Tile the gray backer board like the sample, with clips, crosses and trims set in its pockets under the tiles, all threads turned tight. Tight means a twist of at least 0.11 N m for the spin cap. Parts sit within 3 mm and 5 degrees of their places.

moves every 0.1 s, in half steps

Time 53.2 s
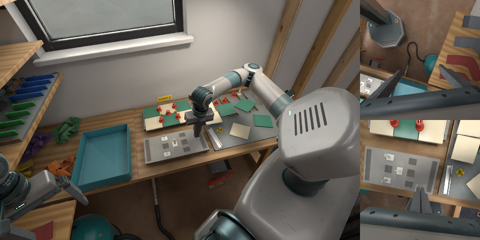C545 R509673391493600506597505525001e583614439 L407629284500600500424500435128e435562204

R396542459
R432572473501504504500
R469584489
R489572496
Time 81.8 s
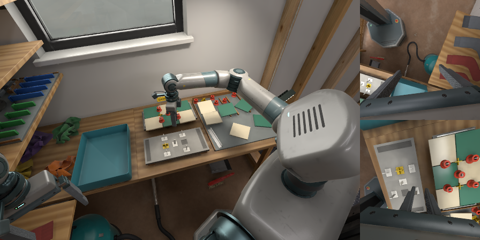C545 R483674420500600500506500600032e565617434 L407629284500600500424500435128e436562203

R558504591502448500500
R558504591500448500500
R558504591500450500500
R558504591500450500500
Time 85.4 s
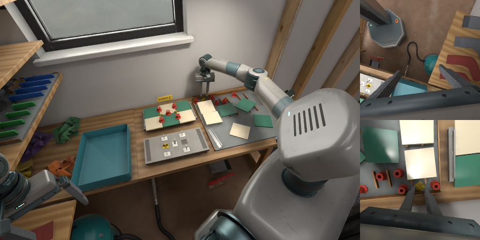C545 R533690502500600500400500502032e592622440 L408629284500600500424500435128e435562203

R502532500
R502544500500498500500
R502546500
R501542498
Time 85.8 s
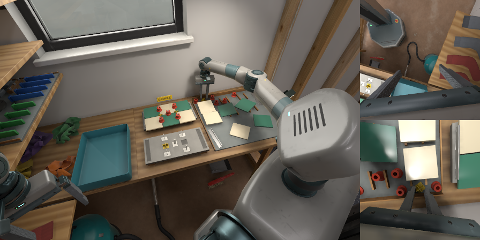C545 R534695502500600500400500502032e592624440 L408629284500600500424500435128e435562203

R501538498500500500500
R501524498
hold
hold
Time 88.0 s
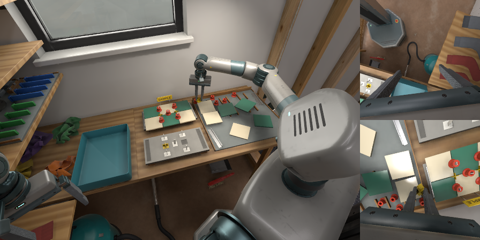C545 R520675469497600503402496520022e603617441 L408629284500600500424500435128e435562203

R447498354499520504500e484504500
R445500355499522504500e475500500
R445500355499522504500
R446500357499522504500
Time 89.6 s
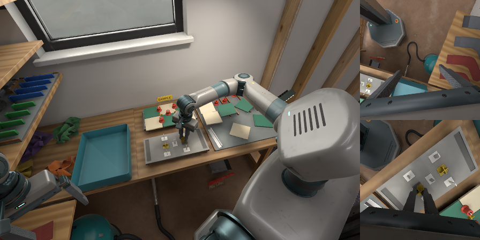C545 R494690401491599506416489552022e575626437 L408629284500600500424500435128e435562204

hold
R502500500
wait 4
R504498501
hold
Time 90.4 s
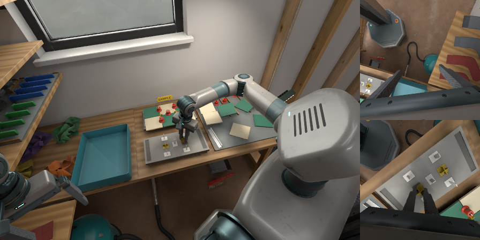C545 R494690401491599506416489552022e575627437 L407629284500600500424500435128e435562203

hold
hold
hold
R502510500
R502520500
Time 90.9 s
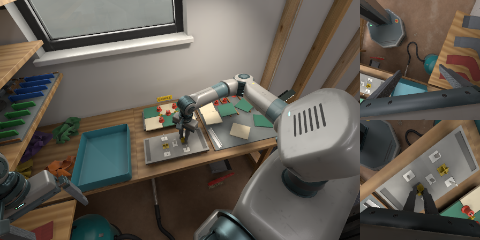C545 R494691401491599506416489552022e575627437 L407629284500600500424500435128e435562203

R501522498
R502516500
R504506499
R508502498
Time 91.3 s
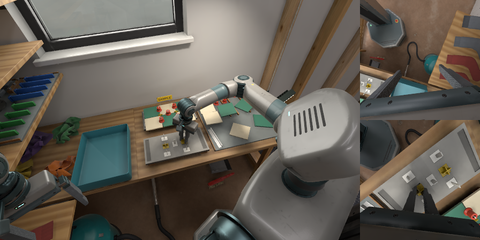C545 R494694401491599506415489552022e575629436 L407629284500600500424500435128e435562203

R509500496
R511500495
R507500496497500495500
R506502499493500487500
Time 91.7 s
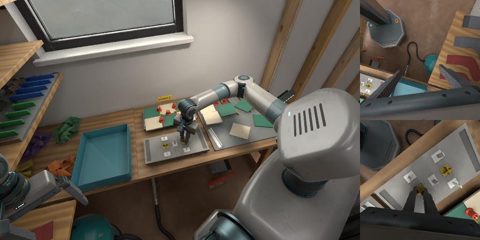C545 R495694400491600505415490552022e576629437 L407629284500600500424500435128e435562203

R504502499490500484500
R502502500490500484500
R502502500
R500502502
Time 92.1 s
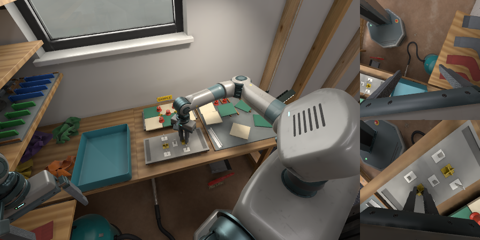C545 R495694400500600500415500553022e573629436 L407629284500600500424500435128e435562203

R500502502
hold
hold
R502500500500500500510
hold
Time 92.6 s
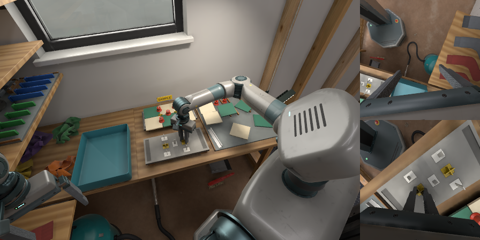C545 R495695400500600500415500553022e572629435 L408629284500600500424500435128e435562204

R502500500
hold
R502494500
R502472500
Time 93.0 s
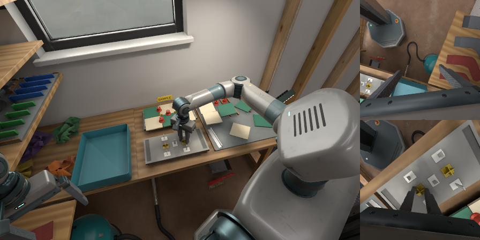C545 R495695400500600500415500553032e572629435 L407629284500600500424500435128e435562203

R502444500
R504408501
R513388501500496500500
R534394506500484500500
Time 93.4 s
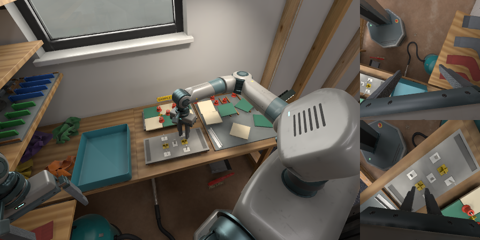C545 R495683401500600500415500553032e572622436 L407629284500600500424500435128e435562203

R558420511500470500482
R578458517500460500500
R589486520500456500500
R593504521500454500500
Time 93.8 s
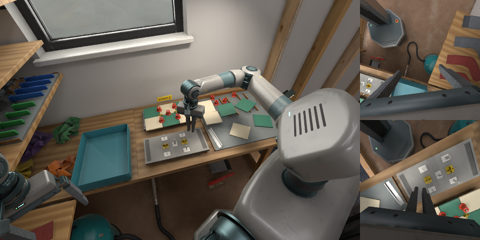C545 R507674403499600500406499533014e582617439 L408629284500600500424500435128e435562203

R595510519500452498500
R595512519500452498500
R595512519500452498500
R595512519500452500500e599504503
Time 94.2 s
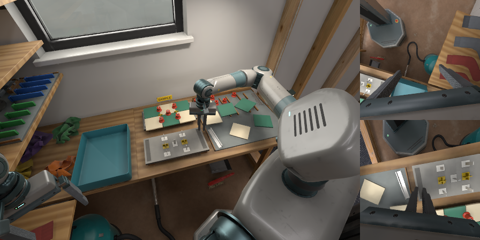C545 R522676406500600500400500506014e597619440 L407629284500600500424500435128e435562203

R595510519500452500500
R595512519500452500500
R593516519500454498500
R580538518500458498500
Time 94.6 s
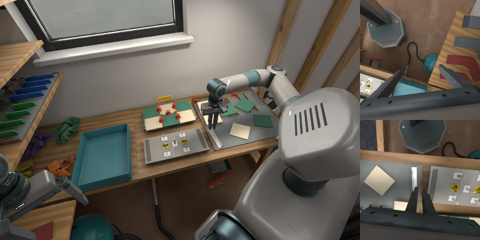C545 R536678410499600500402499480014e614620440 L408629284500600500424500435128e435562203

R565558514500466498500
R543566508500478500500
R524558505
R511538502
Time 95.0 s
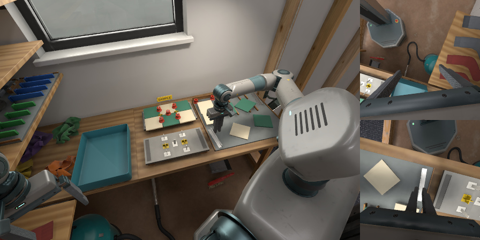C545 R543688411500600500405500468014e623625438 L408629284500600500424500435128e435562204

hold
hold
hold
hold
R484502493
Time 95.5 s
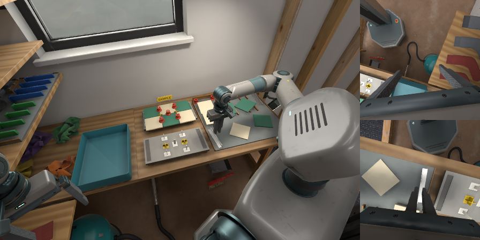C545 R543690411500600500405500468014e624626438 L408629284500600500424500435128e435562204

R471506490
R469518489
R478528493
R491536496500502500500
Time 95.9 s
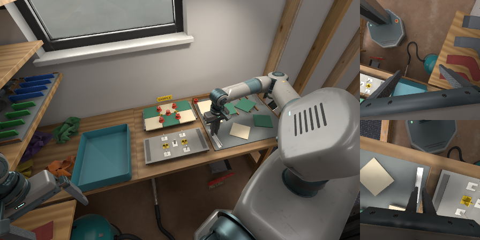C545 R539693410500600500405500468014e619628439 L407629284500600500424500435128e435562204

R497540497e494516499
R501540498
R501534498
R502522500
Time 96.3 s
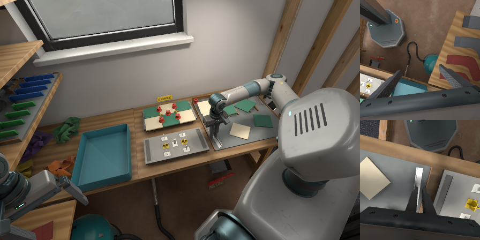C545 R538699410500600500405500469014e618630439 L408629284500600500424500435128e435562204

R502512500
hold
R502500500500500500486
hold
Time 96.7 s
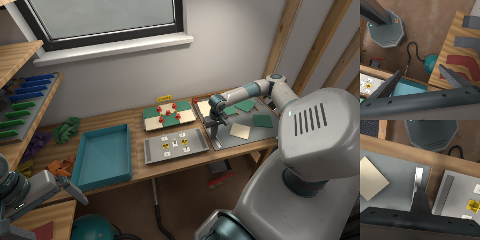C545 R538700410500600500405500469000e618631438 L408629284500600500424500435128e435562204

hold
hold
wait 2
R502498500500500500514
hold
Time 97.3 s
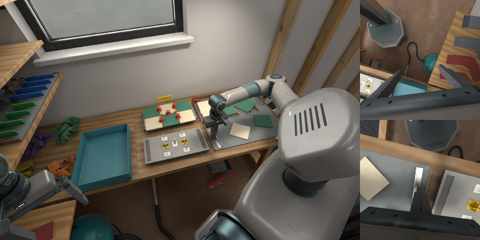C545 R538700410500600500405500469000e618631439 L408629284500600500424500435128e435562204

hold
hold
R502486500
R502462500
R502444500
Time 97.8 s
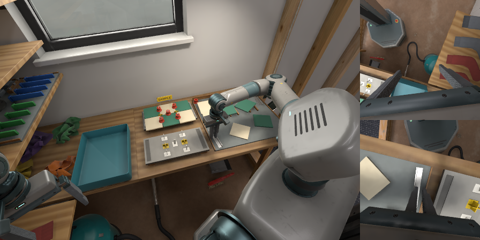C545 R538698410500600500405500469014e618630439 L408629284500600500424500435128e435562204

R501438498
R502450500
R502468500
hold
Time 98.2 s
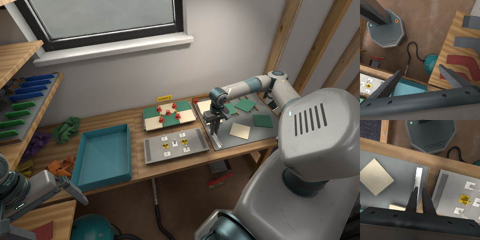C545 R538690410500600500405500469014e618626439 L408629284500600500424500435128e435562204

hold
hold
hold
R504516499
R506534501
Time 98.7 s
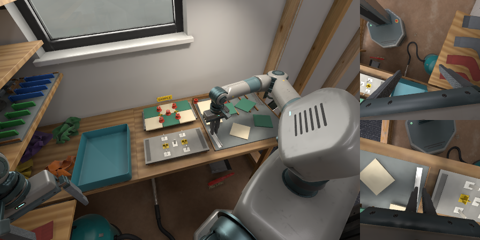C545 R538690410500600500405500469014e618626439 L408629284500600500424500435128e435562204

R506548501
R504548501
R502546500
R502540500
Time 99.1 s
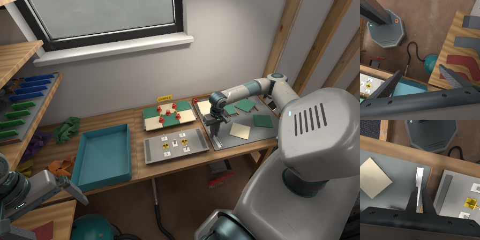C545 R539697410500600500405500469014e619630439 L408629284500600500424500435128e435562204

R502526500
R502518500500500500486
hold
hold
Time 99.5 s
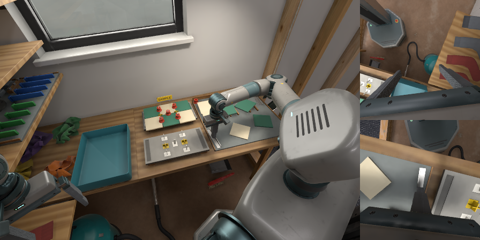C545 R539698410501600500405501469000e618631438 L408629284500600500424500435128e435562204

hold
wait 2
R504504499
R504488499
R508468500e509476502
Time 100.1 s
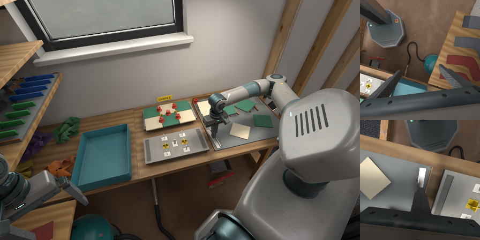C545 R539698410501600500405501469000e618631439 L407629284500600500424500435128e435562204

R513450501500500502514
R515446503
R515454501
R509472502
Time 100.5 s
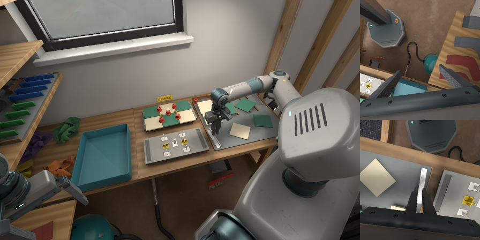C545 R541691410500600500405500469014e621626439 L408629284500600500424500435128e435562204

hold
hold
hold
hold
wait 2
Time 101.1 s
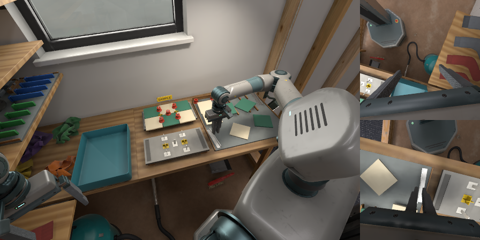C545 R541689411500600500405500469014e621625439 L408629284500600500424500435128e435562204

R502516500
R502534500
R502546500
R502548500
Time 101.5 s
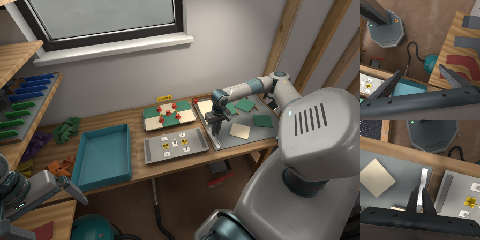C545 R541695411500600500405500469014e621628438 L408629284500600500424500435128e435562204

R502544500
R501540498
R501528498
hold
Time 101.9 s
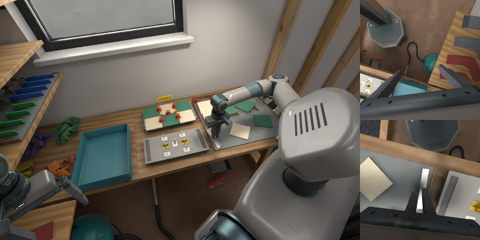C545 R541701411500600500405500469014e621631438 L408629284500600500424500435128e435562204

R502504500
R502498500500500500486
R502498500
hold
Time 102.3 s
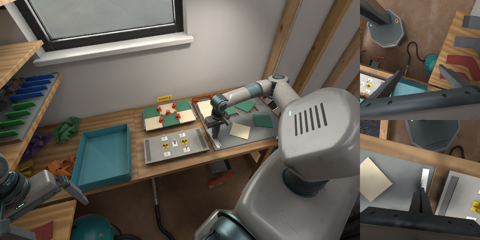C545 R541701411500600500405500469003e621632438 L408629284500600500424500435128e435562204

hold
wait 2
R502474500
R502446500
R500408500
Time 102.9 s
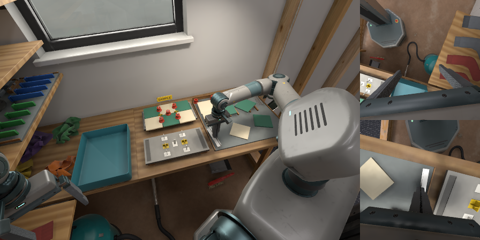C545 R541697411500600500405500469003e621630438 L408629284500600500424500435128e435562204

R495386497500500502500
R471382492499504504500e474440510
R441398487498508509500
R407438481497512513500
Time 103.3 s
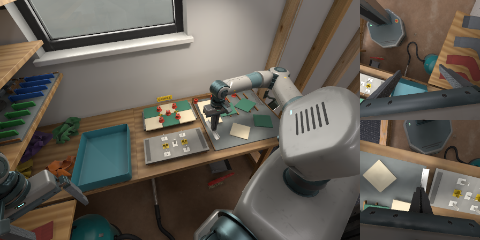C545 R536679410497600500404497471003e618621439 L408629284500600500424500435128e435562204

R390482479498514517500
R410534482497512515500
R444570489498508511500
R476578495
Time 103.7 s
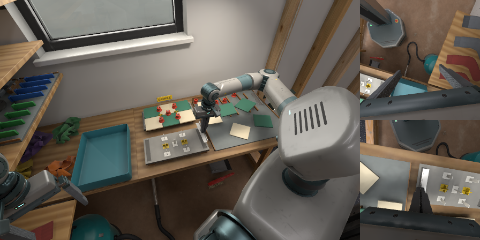C545 R522682407491600499403491477003e607624440 L407629284500600500424500435128e435561204

R495566497
R500540498
hold
hold
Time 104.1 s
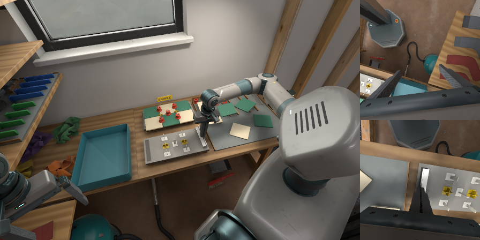C545 R521691407490599499403490477003e607629440 L408629284500600500424500435128e435562203

hold
hold
R502510500
R502520500
R502522500
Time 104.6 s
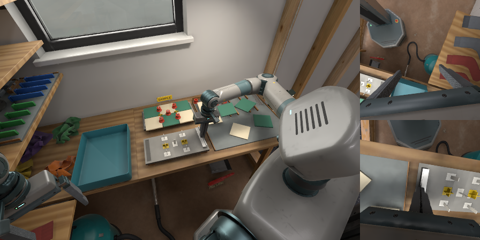C545 R521692407490599499403490477003e607630440 L408629284500600500424500435128e435562203

R504516499
hold
R507502496
R509498496
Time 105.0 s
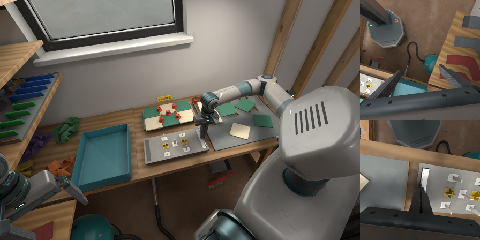C545 R521694407490599499403490477003e607631439 L408629284500600500424500435128e435562203

R509498496
R507500496501502494500
R504500499501502485500e464492502
R502502500502500481500
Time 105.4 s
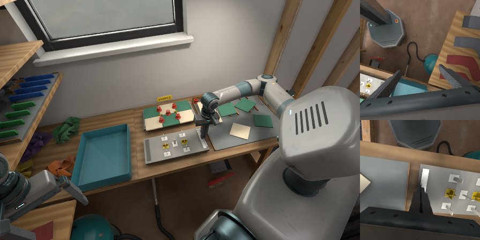C545 R522695406492600499403492478003e606631439 L408629284500600500424500435128e435562203

R501502498502500481500
R500502500
hold
R500500500
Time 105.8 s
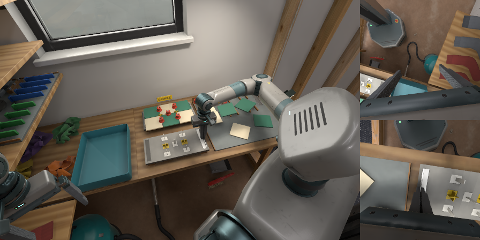C545 R522695406501600500402501478003e600630440 L407629284500600500424500435128e435562203

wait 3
R502500500
R502502500
hold
hold
R502502500500500500511
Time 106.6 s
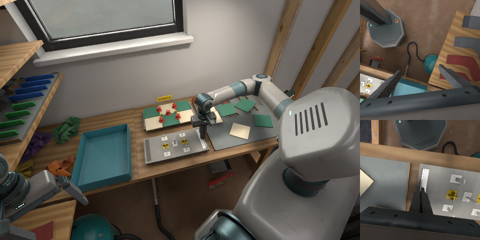C545 R522695406500600500402500478003e600630440 L408629284500600500424500435128e435562203

hold
hold
hold
R502484500
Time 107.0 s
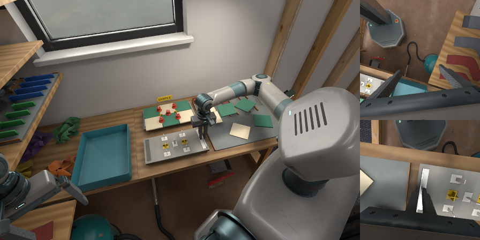C545 R522696406501600500402501478014e600630440 L408629284500600500424500435128e435562203

R502458500
R502422501
R505390503
R525384517
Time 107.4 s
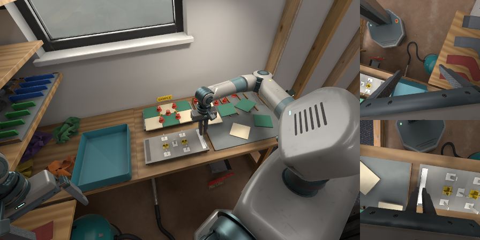C545 R522684407500600500402500478014e599625440 L408629284500600500424500435128e435562203

R552402539e560442502 Le499498506
R583436563500502500500e600460499
R601468581500504500500e628480493
R611490589e636496484
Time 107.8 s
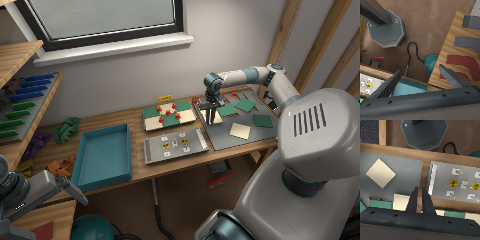C545 R534673417500600500402500479014e612618440 L408629284500600500424500435128e435562204

R614502590500504500500e632500477
R614506590500504500500
R614506590500506500500
R614506592
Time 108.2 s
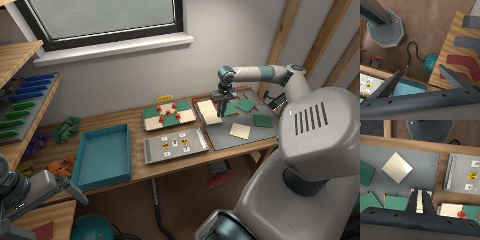C545 R552674431500600499402499482014e634618436 L408629284500600500424500435128e435562203

R616506592502504500500
R616506592502504500500
R614506592502504500500
R614506592500504498500
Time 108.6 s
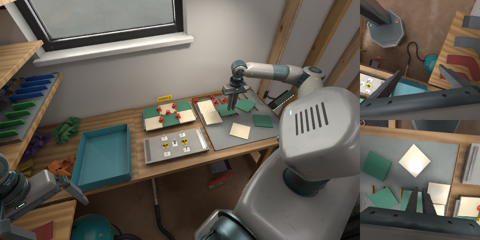C545 R570675447499600500401499484014e651618429 L408629284500600500424500435128e435562204

R614504590500504498500
R614504590502504500500
R614504590502506500500
R614506590
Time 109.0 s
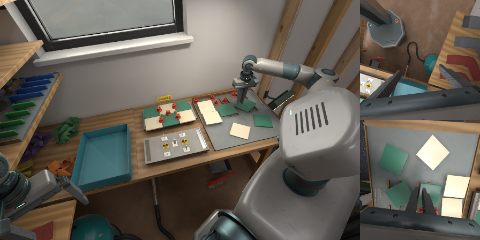C545 R588676461499600499401499486014e662618423 L408629284500600500424500435128e435562204

R614506592502504500500
R614506592502504500500
R614504590502504500500
R614504590502506500500
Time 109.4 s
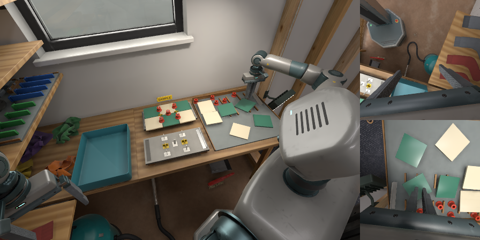C545 R604678475499600499401499488014e668617419 L408629284500600500424500435128e435562204

R614504590
R614506590501504498500
R614506590501504498500e490498511
R604520582501504498500e485498516
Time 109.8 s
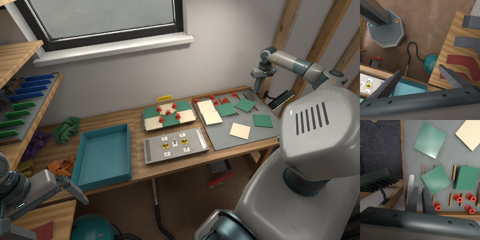C545 R625679491499600499400499491014e668618418 L408629284500600500424500435128e435562204

R588540570
R563556551
R536560531
R515548513
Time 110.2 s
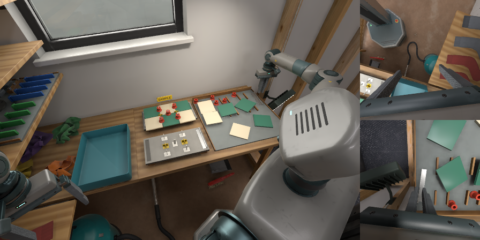C545 R635688500500600499400499492014e666618420 L408629284500600500424500435128e435562204

R503528503
R500510498502502500500
hold
hold
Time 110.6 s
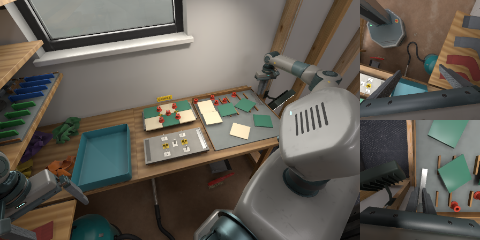C545 R635690500500600500400500492014e665619421 L408629284500600500424500435128e435562204

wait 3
R500496498
R499494496
hold
hold
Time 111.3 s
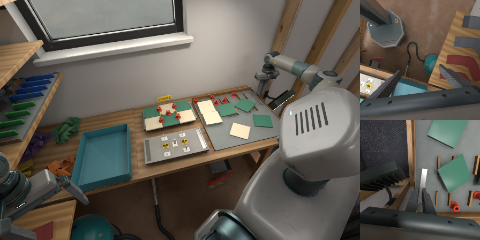C545 R635690500500600500400500492014e666619420 L408629284500600500424500435128e435562204

R500496498
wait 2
R498514500500496500500
R498530500500494500500
R498542500
